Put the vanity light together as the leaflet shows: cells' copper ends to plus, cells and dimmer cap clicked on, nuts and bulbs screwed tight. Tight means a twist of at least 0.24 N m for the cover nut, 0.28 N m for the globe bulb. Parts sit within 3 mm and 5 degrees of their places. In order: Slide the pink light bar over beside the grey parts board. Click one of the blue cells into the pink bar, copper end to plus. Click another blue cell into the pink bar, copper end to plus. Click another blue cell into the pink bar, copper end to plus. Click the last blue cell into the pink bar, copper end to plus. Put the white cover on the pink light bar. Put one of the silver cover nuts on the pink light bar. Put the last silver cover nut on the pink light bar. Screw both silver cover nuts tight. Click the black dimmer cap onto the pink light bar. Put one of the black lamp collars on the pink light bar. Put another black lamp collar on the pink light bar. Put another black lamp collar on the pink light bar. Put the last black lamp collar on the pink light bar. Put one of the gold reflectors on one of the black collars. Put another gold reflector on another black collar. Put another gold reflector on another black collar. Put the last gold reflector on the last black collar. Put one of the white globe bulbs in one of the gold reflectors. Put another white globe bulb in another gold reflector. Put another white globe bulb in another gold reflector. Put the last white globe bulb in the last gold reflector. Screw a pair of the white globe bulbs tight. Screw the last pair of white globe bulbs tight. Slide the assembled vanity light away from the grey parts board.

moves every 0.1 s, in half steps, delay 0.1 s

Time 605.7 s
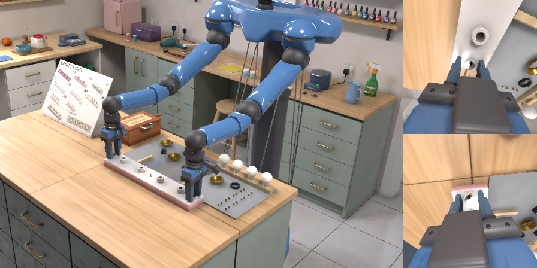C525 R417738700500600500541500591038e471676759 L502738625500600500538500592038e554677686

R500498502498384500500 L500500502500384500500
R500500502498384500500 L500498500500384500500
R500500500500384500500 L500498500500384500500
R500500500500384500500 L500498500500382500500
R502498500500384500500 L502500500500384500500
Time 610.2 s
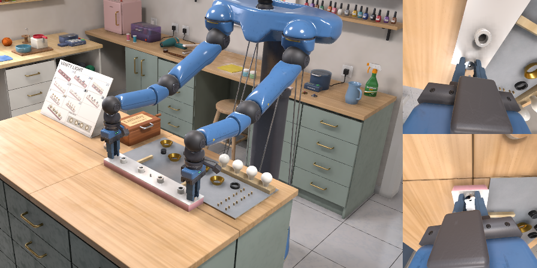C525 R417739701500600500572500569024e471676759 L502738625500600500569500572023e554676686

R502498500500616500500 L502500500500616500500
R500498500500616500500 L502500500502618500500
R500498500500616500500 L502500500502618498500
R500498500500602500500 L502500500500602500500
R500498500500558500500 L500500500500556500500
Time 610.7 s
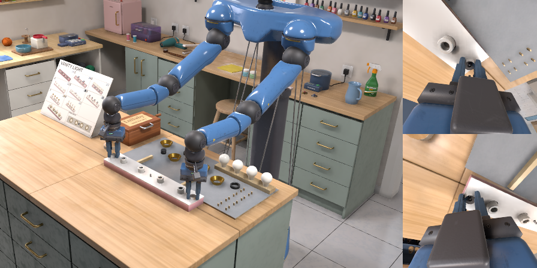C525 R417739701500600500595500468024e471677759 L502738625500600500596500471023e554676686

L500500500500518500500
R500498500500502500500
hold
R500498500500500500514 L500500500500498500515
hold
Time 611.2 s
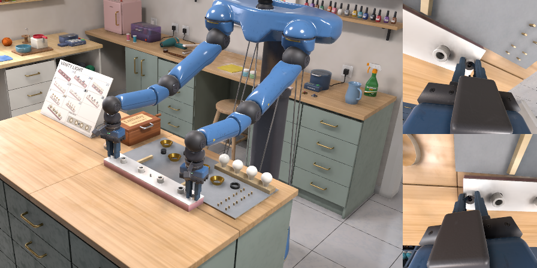C525 R417739701500600500589500453024e471677759 L502738625500600500590500457023e554676686

L500500500500500500500
hold
hold
hold
R502500500500486500500 L500498500500486500500
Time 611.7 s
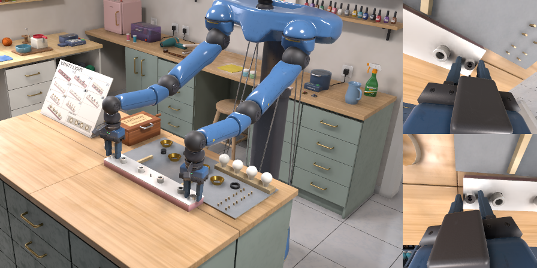C525 R417738701500600500589500453038e471677759 L502739625500600500590500457038e554676686

R502500500500442500500 L500498500500442500500
R500500500500402500500 L502498500498402500500
R500498500500386500500 L502500500498386500500
R500498500500384500500 L500500502500384500500
R500500500500384500500 L500498502500384500500
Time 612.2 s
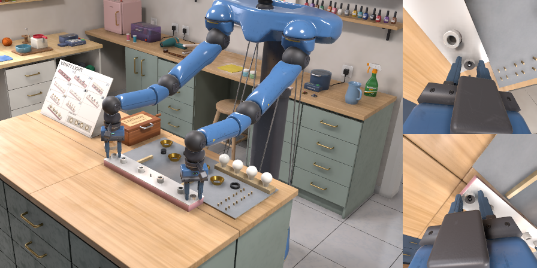C525 R417739700500600500593500536038e471677759 L502739625500600500592500539038e554676686

R500500502500382500500 L500498500500382500500
R500498502500382500500 L500500500500382500500
R500498500500384500500 L502500500500384500500
R500498500500384498500 L502500500498384500500
R502500500500384498500 L500498500498384500500
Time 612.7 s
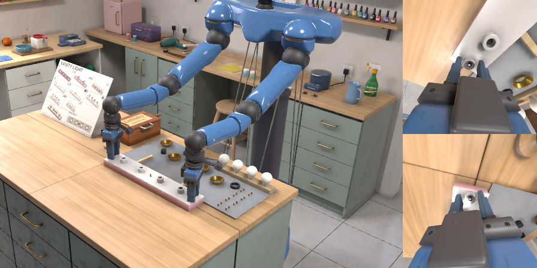C525 R417739701500600500509500600038e471676759 L502739625500600500506500600038e554676686

R502500500498384500500 L500498502500384500500
R502500502498384500500 L500498502500384500500
R500498502500384500500 L500500500500384500500
R500498500500384500500 L500500500500384500500
R500500500500384500500 L502498500500384500500
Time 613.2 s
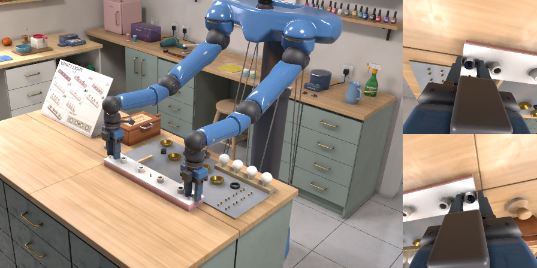C525 R417739701500600500415500553038e471677759 L502739625500600500413500550038e554675686

R500500500500384500500 L502498500498384500500
R500498500500384500500 L500500500498384500500
R500498500500384500500 L500500502500384500500
R502500500500384500500 L500498500500384502500
R502500500500384500500 L500498500498384500500
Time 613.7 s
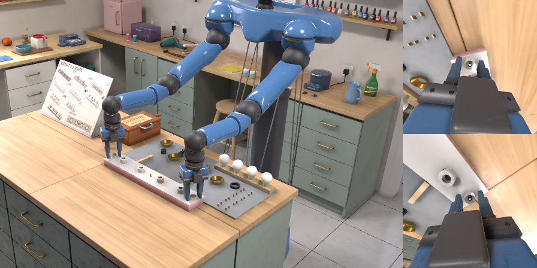C525 R417739701500600500415500448038e471676759 L502738625500600500416500445038e554676686

R500498502500384500500 L500500500500384500500
R500498502498384500500 L500500500500384500500
R500500500498384500500 L502500500498384500500
R500500500500384500500 L500498502498384500500
R500498500500384500500 L500500502500384500500
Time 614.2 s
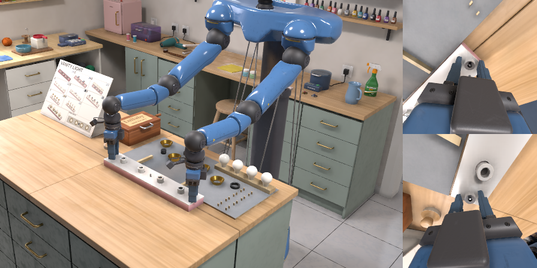C525 R417739701500600500508500400038e471677759 L502739625500600500512500401038e554676686

R500498500500398500462 L500498500500398500462
R500500500500442500500 L500498500498442500500
R502500500500482500500
L502500500500498500500
hold
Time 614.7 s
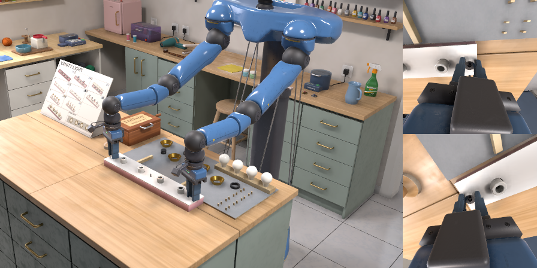C525 R417739701500600500553500415024e471676759 L502738625500600500556500417024e554676686

hold
R500498500500514500500 L500500502500516500500
R500498502500558500500 L500500502502560500500
R500498502500598500500 L500500502502598500500
R502498500500614500500 L500500502502614500500
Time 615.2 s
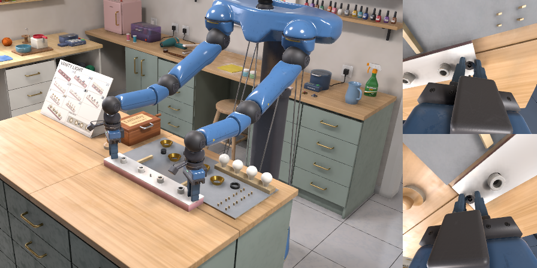C525 R417739701500600500516500401024e471676759 L502739625500600500519500402023e554676686

R502498500500616500500 L500500502502616500500
R502498500500616500500 L500500502502616500500
R502498500500614500500 L500500502502616500500
R502498500502616500500 L500500502502618500500
R502498500502616500500 L500500502502618500500
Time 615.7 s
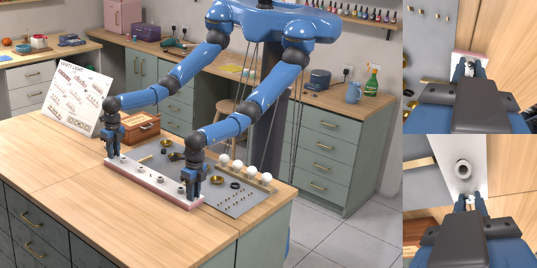C525 R417739701500600500419500441024e471677759 L502739625500600499420500440023e554676686

R502498500500616500500 L502500502502616500500
R500498500500616500500 L502500502502616498500
R500500500500616500500 L502500502502616498500
R500500500500616500500 L502500502502616498500
R500500500500614500500 L502500502502616498500
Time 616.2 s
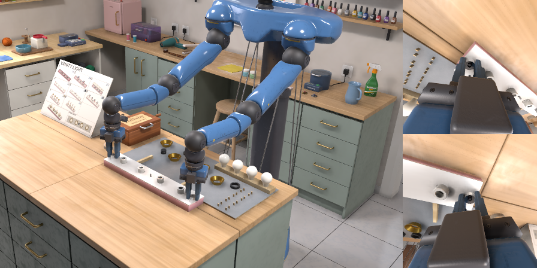C525 R417739701500600500411500546024e471677759 L502739625500600500410500544023e554676686

R500500500500614500500 L502500502500616498500
R500500500502616500500 L502500502500618500500
R500500502502616500500 L502500502500618498500
R500500502500616500500 L502500502500618498500
R500500502500618500500 L502500502502618498500
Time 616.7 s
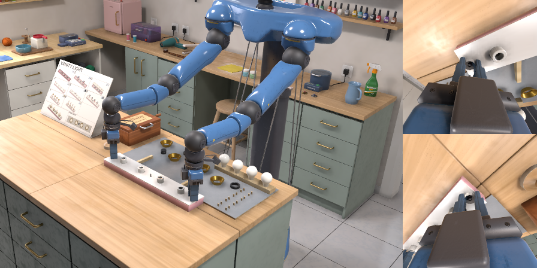C525 R417739701500600500499500600024e471677759 L502739625500600500499500600024e554676686

R500500500502618500500 L500500502502618500500
R500500500502604500500 L500500502500604500500
R500498500500562502500 L500500502500564500500
R500498500500524502500 L500500502500526500500
hold
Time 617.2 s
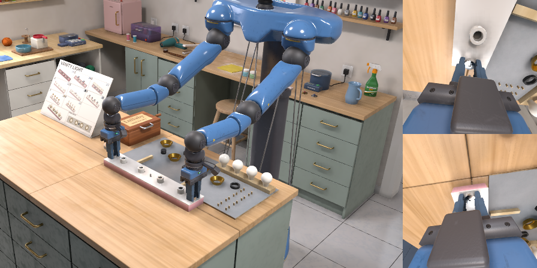C525 R417739701500600500565500576024e471677759 L502739625500600500566500575024e554676686

hold
R500498500500502500512 L500500502500500500511
hold
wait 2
R502500502
hold
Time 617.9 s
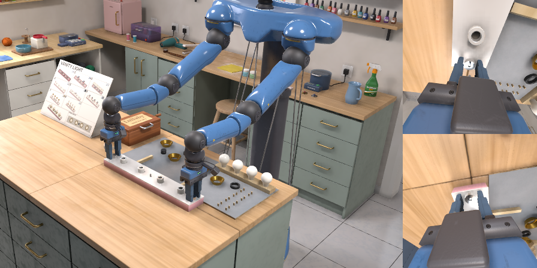C525 R417739700500600500566500575035e471676759 L502739625500600500566500575034e554676686

hold
R502486500498498500500 L504484500500496500500
R506468503498494500500 L506466505500492500500
R521466510496480502500 L515466512496476500500
R538474520494462503500 L526476521494458499500
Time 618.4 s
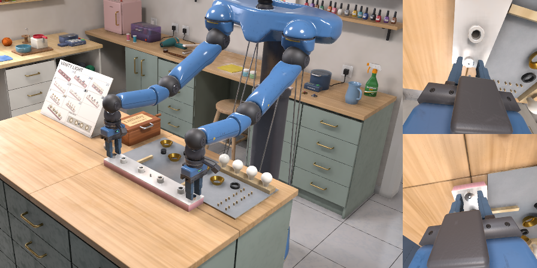C525 R418734701500600499563501578035e473682761 L503734626500600499562501578034e555680688

R551484527493448507500 L533486528492446501517
R563490531491438509500 L539492530490436501500
R571498534491430511500 L543498533490428503500
R573502534491428513500 L543500535489426505500
R571506534492428515500 L545502535489426507500
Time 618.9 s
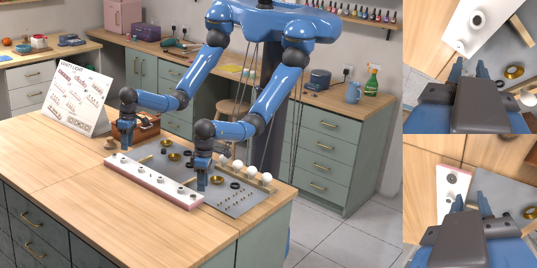C525 R433731709494599489513512598035e487704773 L513732634501600491509509599047e563698698

R571508534492426517500 L543504533487426511500
R573510534494428519500 L543506533484428514500
R573512536496430522500 L543506533484428514500
R571512536496430522500 L543508533486428517500
R569514533498432524500 L543508535488428517500
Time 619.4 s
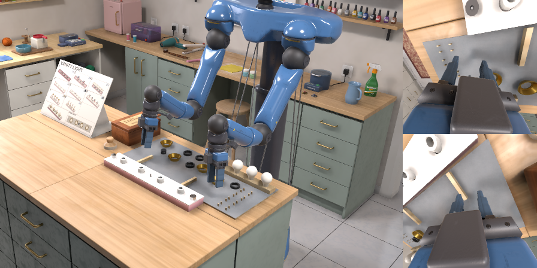C525 R453734718487596476445513583035e503719789 L525733643500597477442518579051e574713711

R563514531498438524500 L545510535490428517500
R550512523498450518500 L543510533490428519500
R535512516499466514500 L543512533490428519500
R521510510499480508500 L543514533492430517500
R512506505500488504500 L539514530492434517500
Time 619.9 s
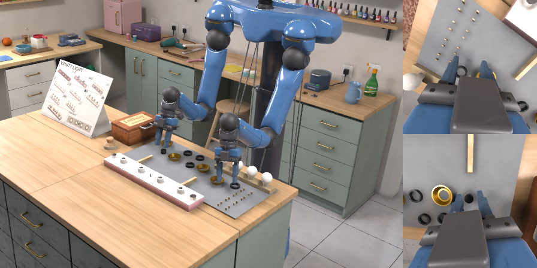C525 R467737725483593467413501548035e514725801 L537736652501595468403509522051e584721723

R506504503 L532512525495446514500
L522510518497462510500
R500500500500500500500 L515508512500478504500
L508506505500488500500
L502504502
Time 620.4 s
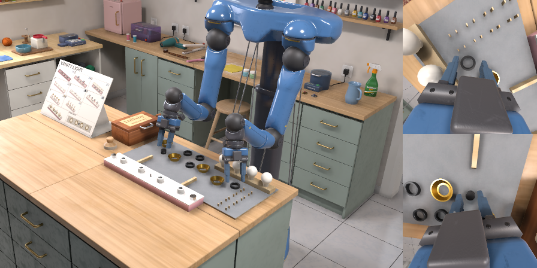C525 R468738725483593466411501545035e515725802 L544739657505594466401500483051e588724728

L500502502502498500500
R500500500
hold
hold
R500514500502500502500
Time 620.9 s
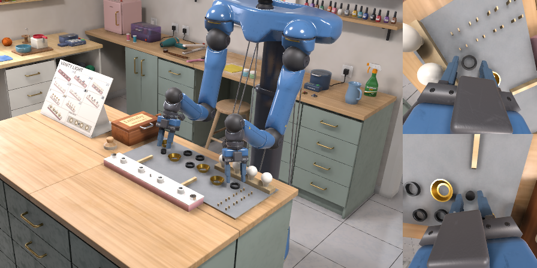C525 R468738725484593466411501545035e515725802 L544739658506594467402500482051e588723728

R500526500502498502500
R502526500
R500518500
R500510500
hold
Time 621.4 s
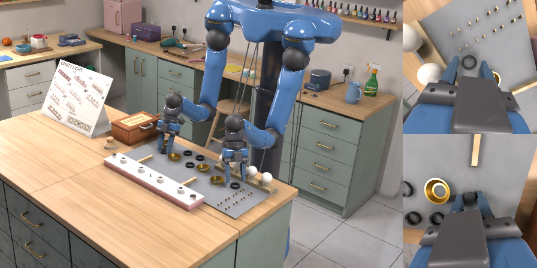C525 R468743725483593467410499544035e516726804 L544739658506594467402500482051e588723728

hold
R500498500500500500465
L502500500
hold
hold
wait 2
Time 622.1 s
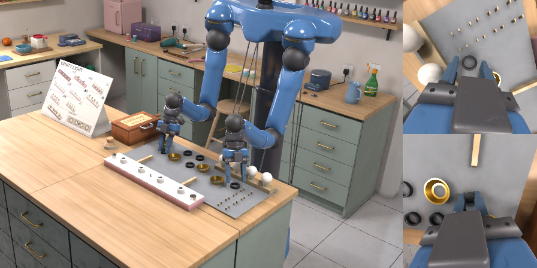C525 R468743725483593467410499544024e516726804 L544739658506594467402500482051e588723728

R500498500
R501484494
R498470484
R495468455
R490472425
R487476408
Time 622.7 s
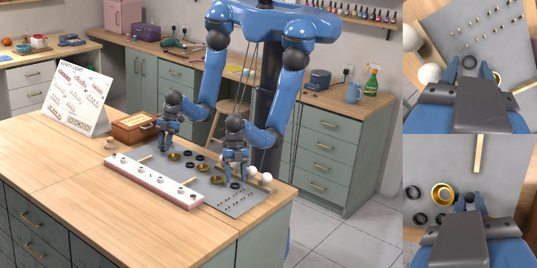C525 R467738720483593467410499544024e513724798 L544739658506594467402500482051e588723728

R486480402
R486484400
R486486400
R488486400
R486488400
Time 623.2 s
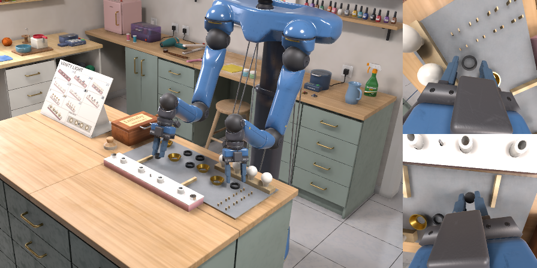C525 R463733691483593468410499544024e504712772 L544739658506594467402500482051e588723728

R486492400
R488494406
R490496425
R491498447
R495500469
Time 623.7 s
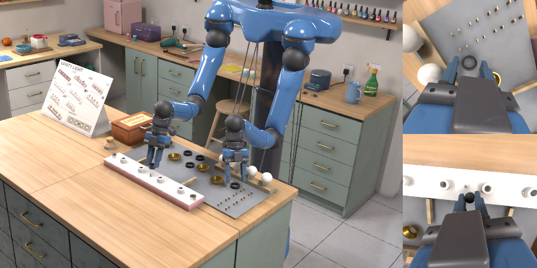C525 R460732666483593468410499544024e500696756 L544739657506594467402500482051e588724728

R498502484
R499502492
R498502496
hold
hold
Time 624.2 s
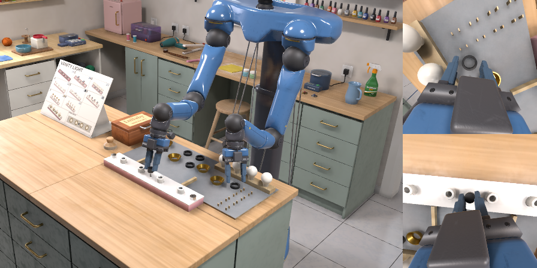C525 R459732662483593467410499544024e499694754 L544739658506594467402500482051e588723728

R500500502
hold
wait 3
R500504502
R502508502
R502508502
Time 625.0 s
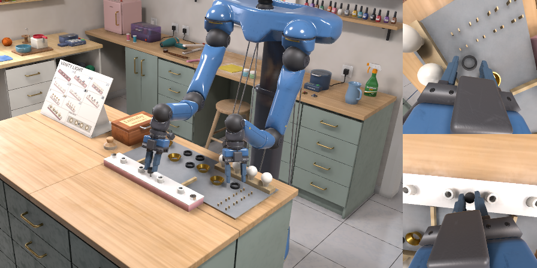C525 R459733663483593467410499544024e499695755 L544739658506594467402500482051e588723728

R500508500
R500510500
R500510500
R500510502
R500510502
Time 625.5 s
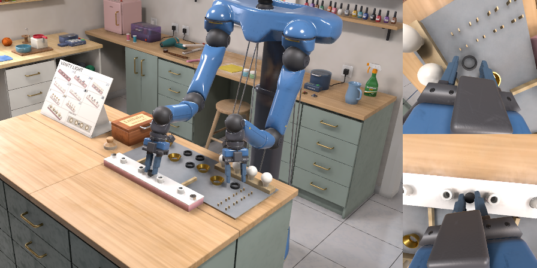C525 R459736663483593467410499544024e500695755 L544739658506594467402500482051e588723728

R500510500
R500508500
hold
hold
R500504502500500498500
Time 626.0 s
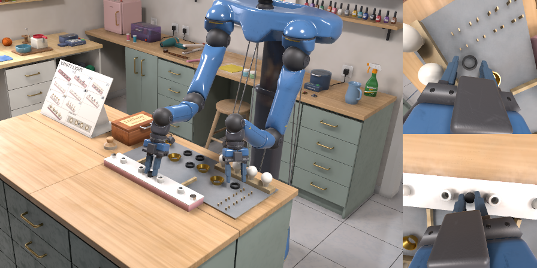C525 R459737663483593466410499544024e500696755 L544739658506594467402500482051e588723728

hold
hold
R500506502
R500510502
R500516502
R500522502
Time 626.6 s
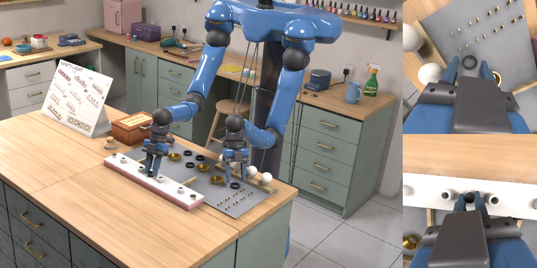C525 R459737663483592466410500544024e500696756 L544739658506594467402500482051e588723728

R500524502
R500520502
R500512502
R500504502
R500502502 L498500498
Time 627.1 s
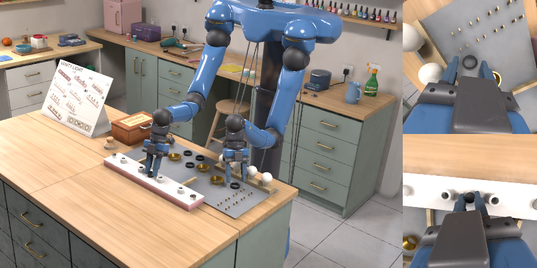C525 R459737663483592466410500544024e500696755 L544739658506594467402500482051e588724728

hold
hold
hold
R500500502500500500510
hold
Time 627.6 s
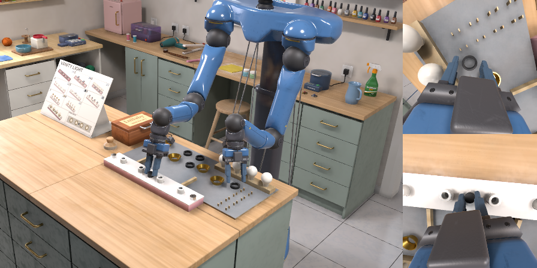C525 R459737663483593466410500544024e500696756 L544739657506594467402500482051e588723728

hold
hold
R502496500
R506484505502498500500
R513474511502492500500
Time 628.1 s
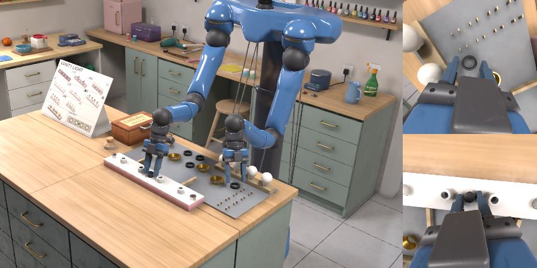C525 R460736664483593467410500544034e500696756 L544739658506594467402500482051e588723728

R532476525504482500500
R548488543508474501518
R557498550510468499500
R561502553510466499500
R563506555508466499500
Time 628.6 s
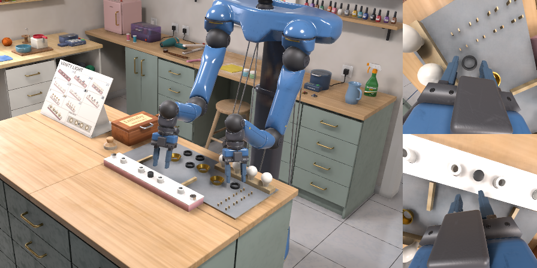C525 R472733674491595470402497520052e505704762 L544739658506594467402500482051e588723728

R561508555508464499500
R561510553508464499500
R563510553506464499500
R563512555506464497500
R557514552504466496500
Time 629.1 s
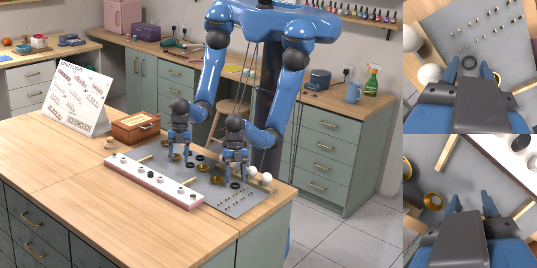C525 R489736689502597474401498487052e511713773 L544739658506594467402500482051e588723728

R548514541502472498500
R537512532502478498500
R524508521502486498500
R513506511502494498500
R506504505
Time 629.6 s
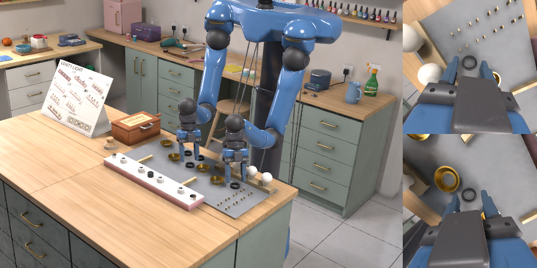C525 R498739697507597477405500469052e514718779 L544739658506594467402500482051e588723728

R502504502500498500500
hold
hold
hold
R500512500
R500522500
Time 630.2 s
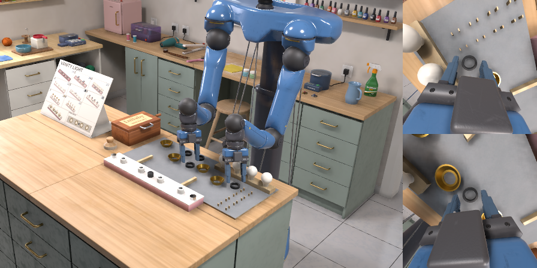C525 R498739697507597477405500468052e515718780 L544739658506594467402500482051e588723728

R500522500
R500516500
R500510500
hold
hold
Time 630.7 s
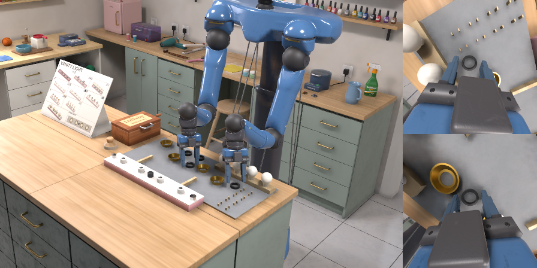C525 R498744697508597477405500468052e515719781 L544739658506594467402500482051e588723728

R502498500500500500480
hold
hold
hold
R498498500
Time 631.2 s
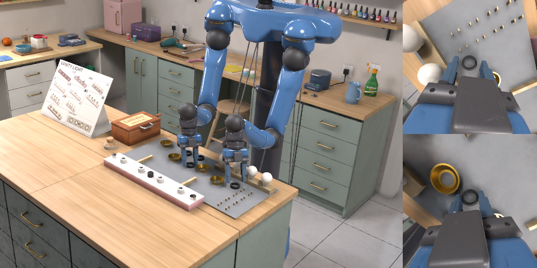C525 R498744697508597477405500468039e515719781 L544739658506594467402500482051e588723728

R486486495
R471472485500500500492
R445466472
R424468460
R412470453
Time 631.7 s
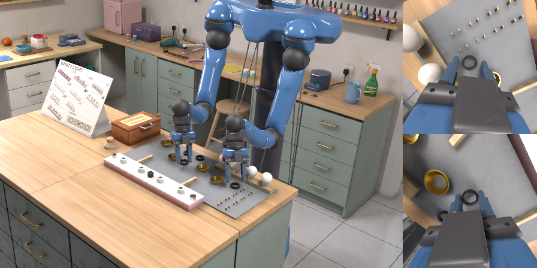C525 R487737691508597477405500468039e509713773 L544739658506594467402500482051e588723728

R408472452
R408474454
R408476454
R410480452
R412484453
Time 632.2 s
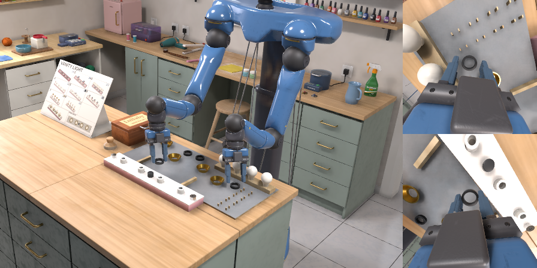C525 R462731678508597477405501468039e494696759 L544739658506594467402500482051e588723728

R426490462
R447496472
R471504485
R491508493
R498508498
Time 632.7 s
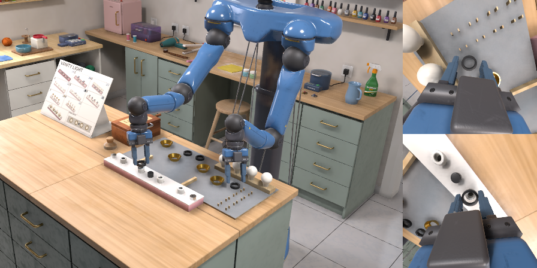C525 R449731672508597477405500468039e486684753 L544739658506594467402500482051e588723728

R500504500
hold
hold
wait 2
R502502502
R502506502
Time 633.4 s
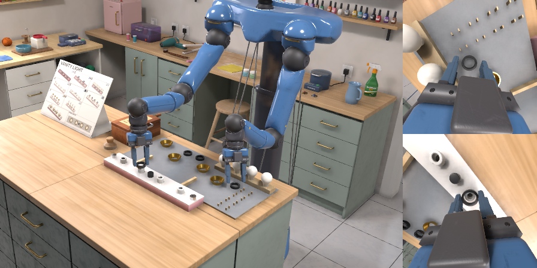C525 R449732672507597477405500468039e486684753 L544739658506594467402500482051e588723728

R500510502
R500510500
R500508500
R502508500
R502510502
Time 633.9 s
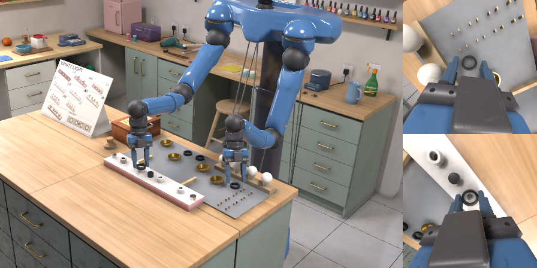C525 R449734672507597477405500468039e486685753 L544739658506594467402500482051e588723728

R500510500
R500508500
R500508500
R500508500
R500508500
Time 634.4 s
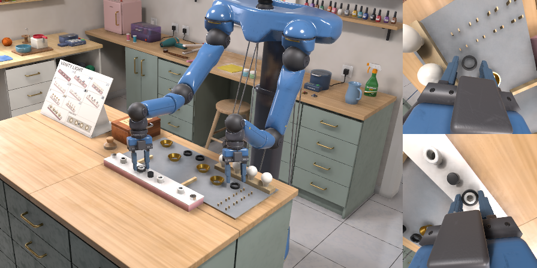C525 R449737672507597477405500468039e486685753 L544739658506594467402500482051e588723728

R500508502
R500506502
R500504500
hold
hold
